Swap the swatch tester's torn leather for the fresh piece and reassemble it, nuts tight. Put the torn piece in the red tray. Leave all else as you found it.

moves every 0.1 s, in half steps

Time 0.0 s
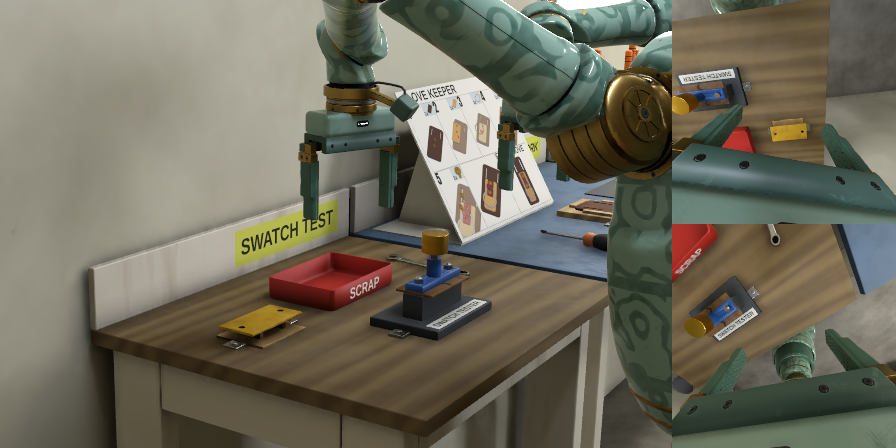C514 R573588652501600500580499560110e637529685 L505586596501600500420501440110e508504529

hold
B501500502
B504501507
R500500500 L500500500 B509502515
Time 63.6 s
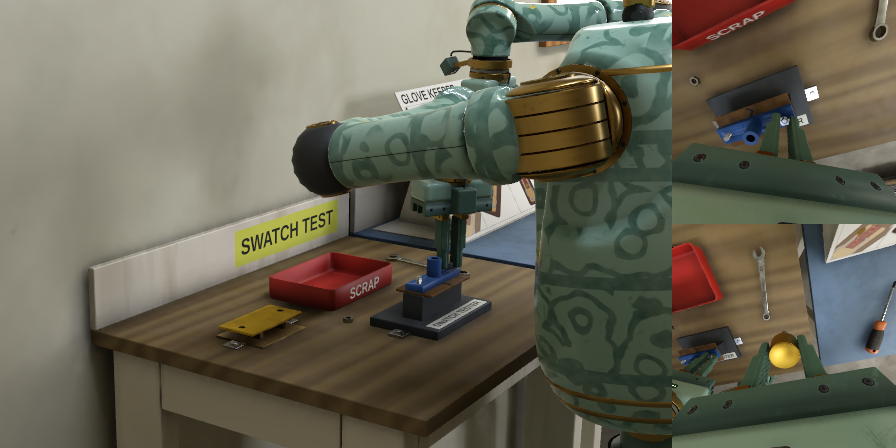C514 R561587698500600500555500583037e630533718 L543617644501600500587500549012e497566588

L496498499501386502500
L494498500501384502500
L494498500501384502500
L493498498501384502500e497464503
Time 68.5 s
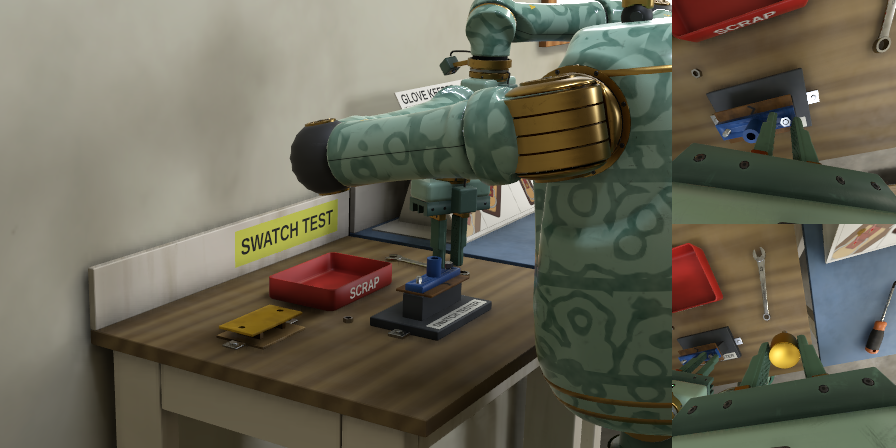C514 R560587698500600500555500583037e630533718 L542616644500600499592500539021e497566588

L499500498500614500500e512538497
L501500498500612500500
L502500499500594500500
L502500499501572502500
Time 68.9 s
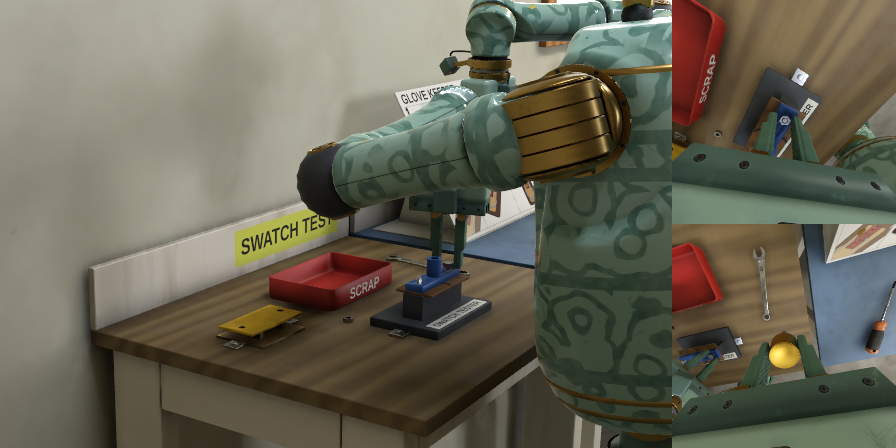C514 R560587698500600500555500583037e630533718 L542616644500600500593499463021e499573587

L500498500501538502500
L501498498500514500500
hold
hold
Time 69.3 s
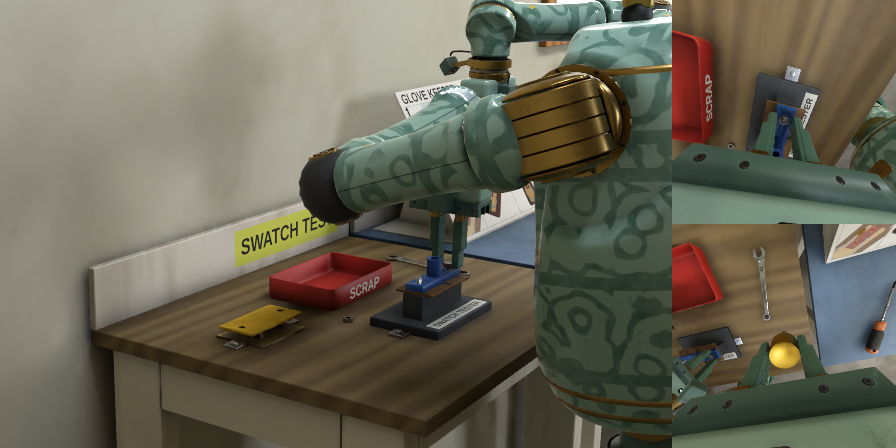C514 R560587698500600500555500583037e630533718 L542616644500600500585500447021e500574587

L500500500500490500479
L500500500500476500500e501498502
L500498500500446500500
L500498500500420500500
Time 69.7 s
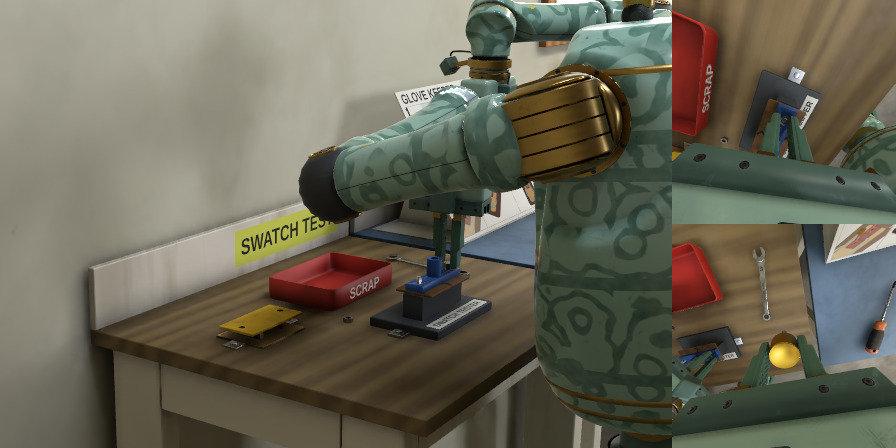C514 R560587698500600500555500583037e630533718 L542616644500600499594500465012e499573587

L500498500501400502500
L498498501501388502500e490466503
L498498501501386502500
L496498501501384502500
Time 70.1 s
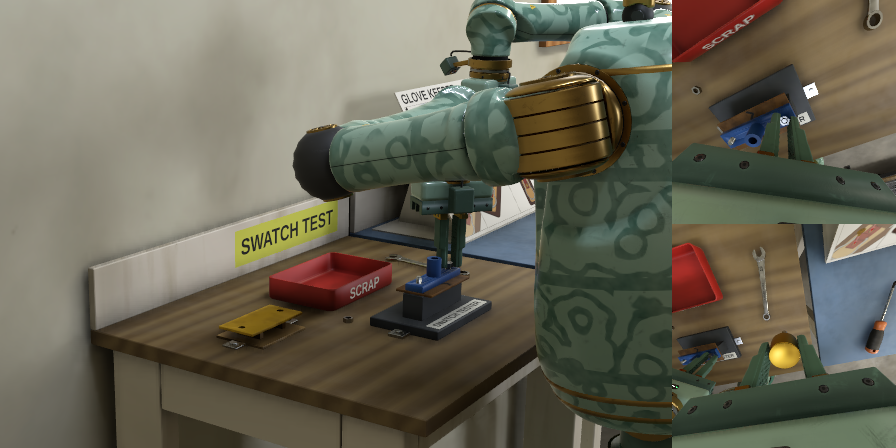C514 R561587698500600500555500583037e630533718 L543616644501600499592500540012e498566588

L496498499502386501500
L496498499501386502500
L494498500501384502500e495464504
L493498498501384502500
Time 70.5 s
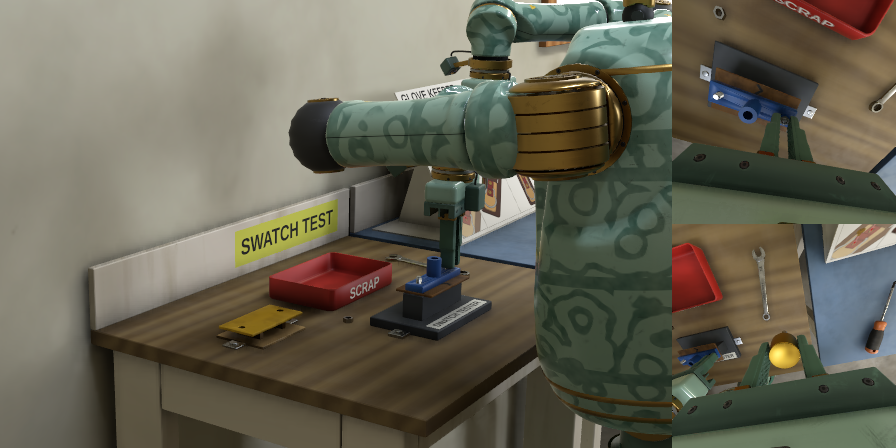C514 R561587698500600500555500583037e630533718 L543616645501600500533500594012e496558589

L493498498501384502500
L493498496501386502500
L493498496499386502500
L494498493499386502500
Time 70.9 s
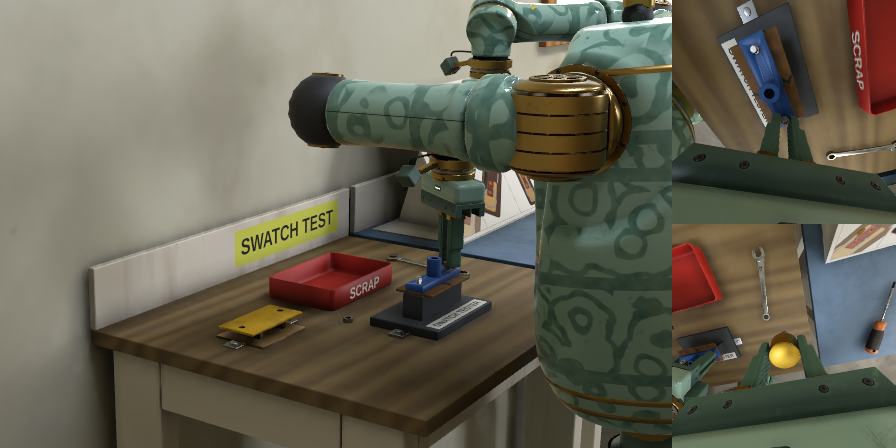C514 R561587698500600500555500583037e630533718 L543616645501600500453500588012e496550590

L494498493499384502500e504460505
L494496493499386502500e506462505
L495496491498386501500
L495496491498384501500
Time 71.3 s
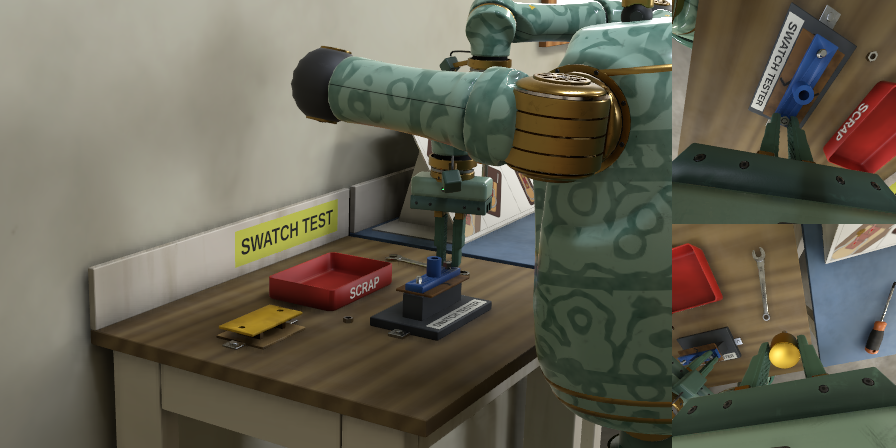C514 R560587698500600499555500583037e630533718 L542616645501600500403500524012e497542591

L497496490498386501500
L499496490498388501500
L500496492498386501500
L502496491498384501500
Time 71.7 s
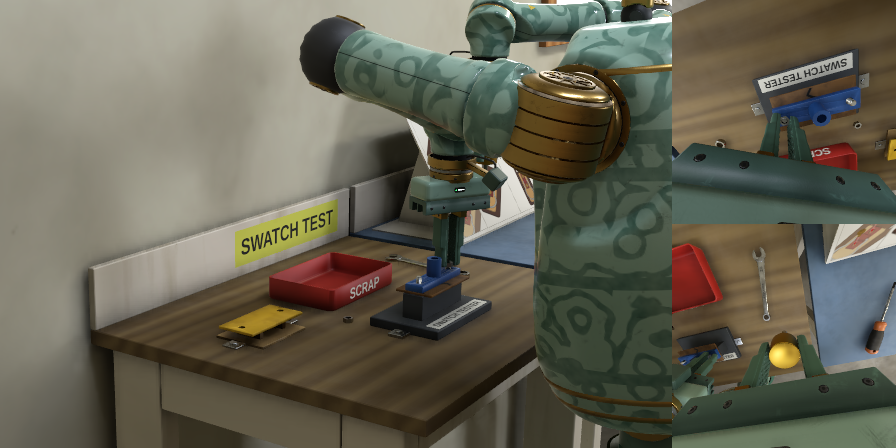C514 R560587698500600499555500583037e630533718 L542616645500600500417500445012e500533592

L502496491500386500500
L504496493499390498500
L504496493499406498500
L505496494500428500500
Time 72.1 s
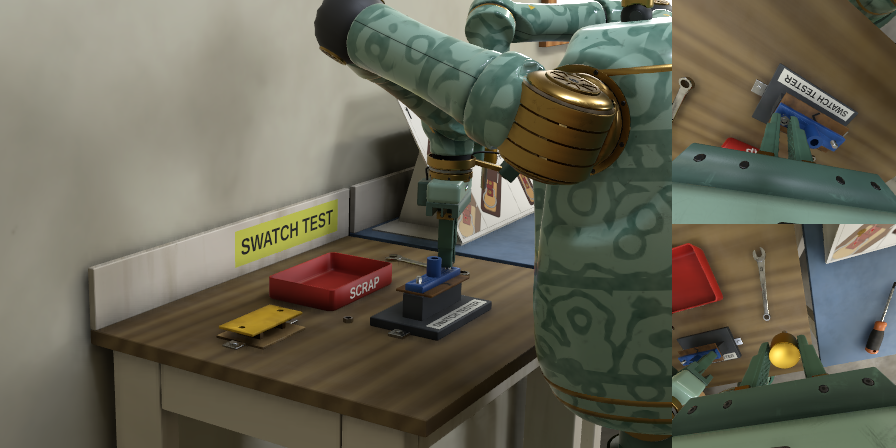C514 R560587698500600500555500584037e630533718 L541616645500600500479500402012e505525594

L505496494500460500500
L505496496500484500500
hold
hold
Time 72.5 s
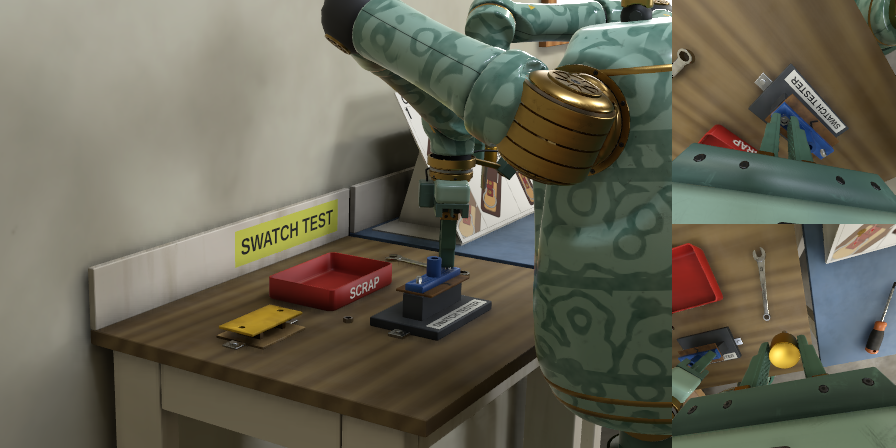C514 R560587698500600500555500583037e630533718 L541616645499600500498500400012e506523595

L505496496499510498510
L505496496499524498509
L503498497500554500500
L499500498500582500500
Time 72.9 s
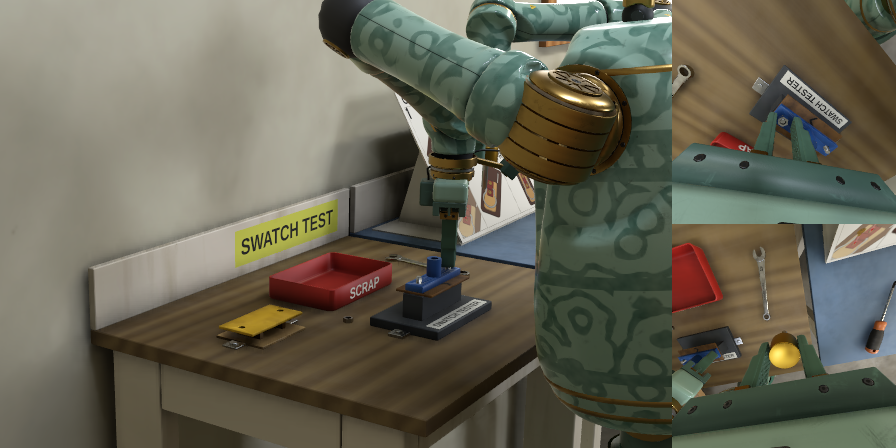C514 R561587698500600500555500583037e630533718 L542616644500600500478500402021e505525594

L499500498498600501500
L500500500498608501500
L502500499500612500500
L499500498500614500500
